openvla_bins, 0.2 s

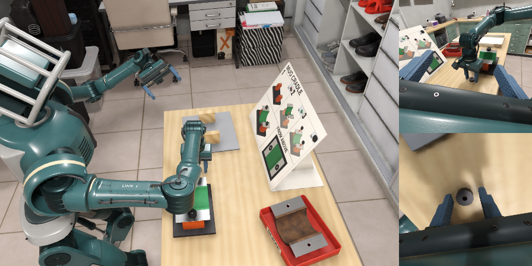R -5 138 1282, 6 72 69, 100 -1 -8, 46. L -128 -174 1262, 51 62 -60, -80 59 -7, 110. Base. Camera 997, -6 -72 -69

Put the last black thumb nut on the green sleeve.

128 128 128 128 128 128 14 128 128 128 128 128 128 255 128 128 128
